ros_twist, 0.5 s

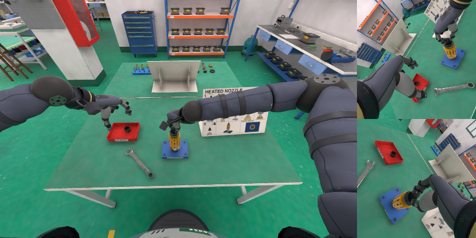R 498 19 206, 0 0 -100, 85 53 0, 11, tips 14 33 124, 23 60 125, 6 57 125, -10 43 56, -22 42 51. L 466 238 309, 0 0 -100, -87 49 0, 80, tips 15 1 125, 24 -94 126, 6 -94 125, -10 -41 67, -21 -39 60. Base. Head 0 48. Camera 129 -1 685, 67 0 -74, 0 -100 0

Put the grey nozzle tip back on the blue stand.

right_twist: {linear: {x: 0.001, y: 0.001, z: 0.000}, angular: {x: 0.01, y: 0.00, z: -2.00}}
right_gripper: {position: 0.000}
right_thumb: {thumb_x: 0.000, thumb_y: 0.000, thumb_z: 0.000}
right_index: {index_x: 0.000, index_y: 0.000, index_z: 0.000}
right_middle: {middle_x: 0.000, middle_y: 0.000, middle_z: 0.000}
right_ring: {ring_x: 0.000, ring_y: 0.000, ring_z: 0.000}
right_little: {little_x: 0.000, little_y: 0.000, little_z: 0.000}
left_twist: {linear: {x: 0.000, y: 0.000, z: 0.000}, angular: {x: 0.00, y: 0.00, z: 0.00}}
left_gripper: {position: 0.080}
left_thumb: {thumb_x: 0.000, thumb_y: 0.000, thumb_z: 0.000}
left_index: {index_x: 0.000, index_y: 0.000, index_z: 0.000}
left_middle: {middle_x: 0.000, middle_y: 0.000, middle_z: 0.000}
left_ring: {ring_x: 0.000, ring_y: 0.000, ring_z: 0.000}
left_little: {little_x: 0.000, little_y: 0.000, little_z: 0.000}
cmd_vel: {linear: {x: 0.000, y: 0.000}, angular: {z: 0.000}}
head: {pan: 0.00, tilt: 0.00}
